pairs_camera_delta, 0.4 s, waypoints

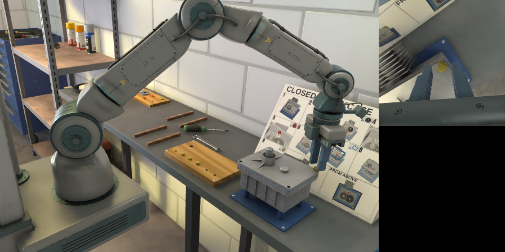R 342 98 866, -2 91 41, 20 40 -89, 27. Base. Camera 582, 2 -91 -40

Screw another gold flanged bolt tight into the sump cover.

position x=-3 y=-28 z=-10 rotation rx=+0.0 ry=-2.8 rz=-1.2 | base forward=+0 left=+0 turn_left=+0.0
